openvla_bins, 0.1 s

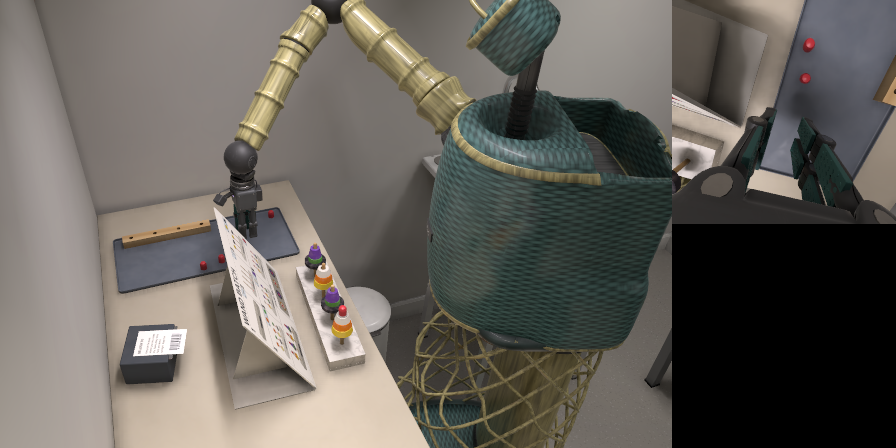R -253 12 1702, -3 80 60, -35 -57 74, 31. Base. Camera 2058, 1 -79 -61

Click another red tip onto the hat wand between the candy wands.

112 137 132 128 128 125 71 128 128 128
